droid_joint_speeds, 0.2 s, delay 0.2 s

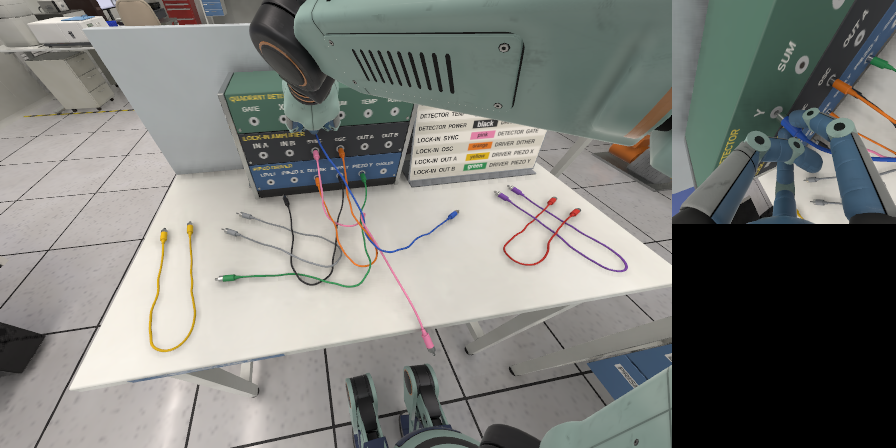R joints -34 -6 91 -46 47 -125, 553 175 1078, 76 -5 -65, -65 5 -76, 23, tips 0 29 108, 12 8 146, -11 9 145. Torso joints 36. Base. Head -9 49. Camera 95 198 1276, 65 -10 -75, -15 -99 0

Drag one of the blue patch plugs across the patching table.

[0.00, 0.00, 0.00, 0.00, 0.00, 0.00, 0.98, 0.000, 0.000, 0.000, 0.006, 0.009, 0.009, -0.007, 0.007, 0.006, 0.000, 0.000, 0.000, 0.00, 0.00, 0.00]
